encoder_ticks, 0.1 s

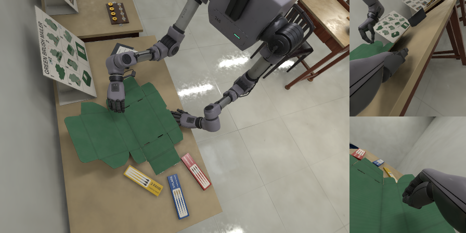R joints 29 -4 82 48 -70 -54, 646 -78 905, 28 38 -88, 51 72 47, 0, tips 15 41 124, 21 51 125, 5 50 125, -11 51 122, -29 52 109. L joints -8 0 109 44 -76 -63, 392 134 750, 11 -20 -97, -46 86 -22, 30, tips 56 -104 74, 30 -143 97, 5 -153 102, -20 -144 98, -44 -120 89. Torso joints 454. Base. Camera 802 284 1718, -38 -19 -91, -73 67 17
2381,2007,2979,2591,1255,1431,0,15,41,124,21,51,125,5,50,125,-11,51,122,-29,52,109,1953,2051,3290,2552,1178,1331,30,56,-104,74,30,-143,97,5,-153,102,-20,-144,98,-44,-120,89,454,0,0,2048

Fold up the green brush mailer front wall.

2378,2001,2951,2635,1183,1352,0,15,45,123,21,48,124,5,49,124,-12,51,122,-29,52,109,1953,2051,3290,2552,1178,1331,30,56,-104,74,30,-143,97,5,-154,101,-20,-144,98,-44,-122,85,454,0,0,2048
